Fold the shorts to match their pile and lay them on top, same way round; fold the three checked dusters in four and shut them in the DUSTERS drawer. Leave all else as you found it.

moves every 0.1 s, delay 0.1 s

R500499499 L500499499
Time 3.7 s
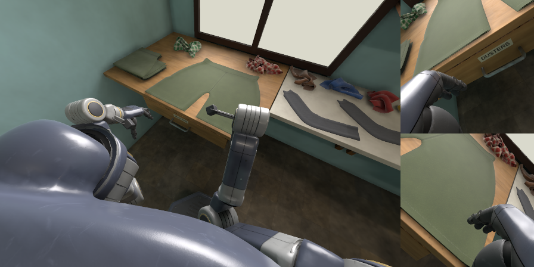C558 R539617320500600500539500592096t515488623i521606624m504606625r487607622l472604602e516620243 L438627332500600500462500408096t515512623i521394624m504394625r487393622l472396602e439634262 E523557

E491498
E469492
R501500499 E437485
E404477
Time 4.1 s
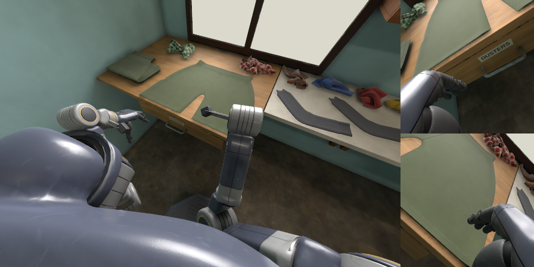C557 R532617323500600500532500595096t515488623i521606624m504606625r487607622l472604602e515620244 L431627326500600500469500405096t515512623i521394624m504394625r487393622l472396602e436634257 E519556

E378470
E362466
E359466
E369468
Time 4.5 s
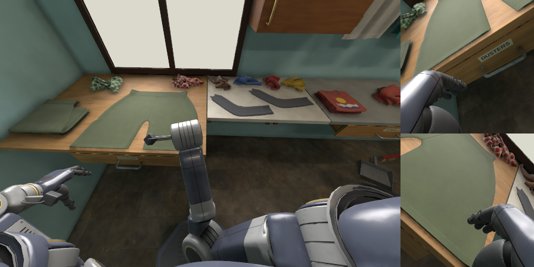C549 R480620323500600500479500598096t515488623i521606624m504606625r487607622l472604602e505623247 L391630275500600500521500402096t515512623i521394624m504394625r487393622l472396602e430637218 E488549

E391473
E423481
hold
hold
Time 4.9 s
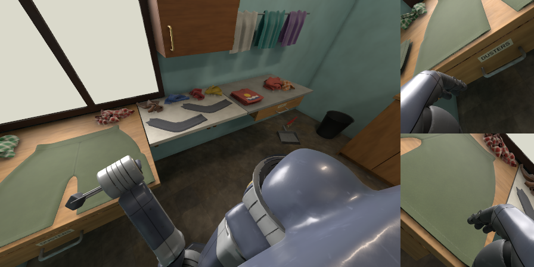C543 R440623302500600500438500578096t515488623i521606624m504606625r487607622l472604602e496626245 L381633219500600500562500422096t515512623i521394624m504394625r487393622l472396602e442640186 E462543

hold
hold
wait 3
R501498500 L501498500
R501493500e500494500 L501493500e500494500
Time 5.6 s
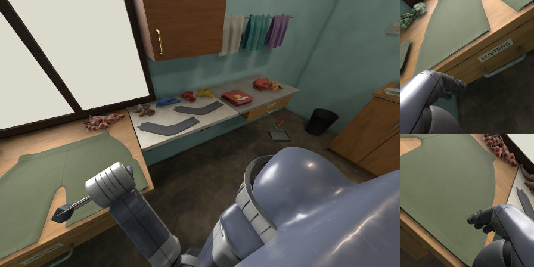C542 R437623299500600500435500576096t515488623i521606624m504606625r487607622l472604602e495626244 L382633215500600500565500424096t515512623i521394624m504394625r487393622l472396602e443640183 E460542

R501486500e501486500 L502486500e501486501
R502479499e500480500 L502479500e500480500
R502474499e497477500 L501474500e496478497
R501475500e497477500 L501475500e496478497
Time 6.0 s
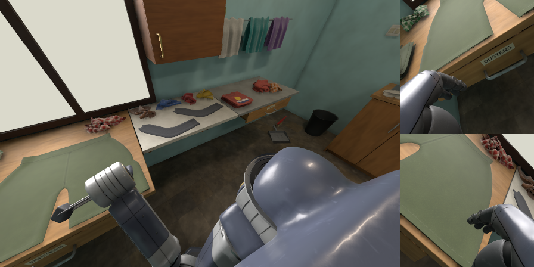C542 R437622299500600500435500576096t515488623i521606624m504606625r487607622l472604602e495626244 L382632215500600500565500424096t515512623i521394624m504394625r487393622l472396602e443640183 E460542

R501478500e499479500 L501477500e498479499
R502480500e500480500 L501478500e499480500
R502480500e500480500 L501479500e500480500
R501480500e500480500 L501480500e501480500
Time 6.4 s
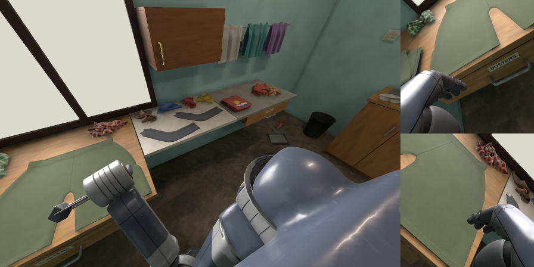C542 R437621299500600500435500576096t515488623i521606624m504606625r487607622l472604602e494625244 L382631215500600500565500424096t515512623i521394624m504394625r487393622l472396602e442639182 E460542

R501481500e501480500 L501481500e502480501
R501484500e504482500 L502484500e506482504
R502491500e504489500 L502491500e506488504
hold
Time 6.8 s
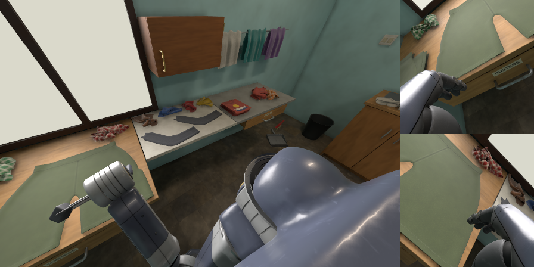C542 R437622299500600500435500576096t515488623i521606624m504606625r487607622l472604602e495626244 L382632215500600500565500424096t515512623i521394624m504394625r487393622l472396602e443640183 E460542

hold
hold
hold
R501499500
